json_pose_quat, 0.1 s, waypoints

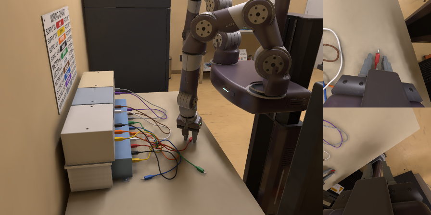R 170 -413 962, 3 17 -98, -48 -86 -16, 30. L 261 12 817, -19 -26 -95, -82 57 1, 30. Base. Camera 551 933 1415, -15 -89 -43, -99 16 1
{"right": {"position": [0.170, -0.413, 0.962], "rotation": [0.087, -0.965, 0.246, 0.009], "gripper": 0.030}, "left": {"position": [0.261, 0.012, 0.817], "rotation": [0.144, 0.459, -0.874, 0.071], "gripper": 0.030}, "base": [0.000, 0.000, 0.000]}

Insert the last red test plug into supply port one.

{"right": {"rotation": [0.090, -0.965, 0.246, 0.005]}, "left": {"position": [0.261, 0.012, 0.818], "gripper": 0.000}}
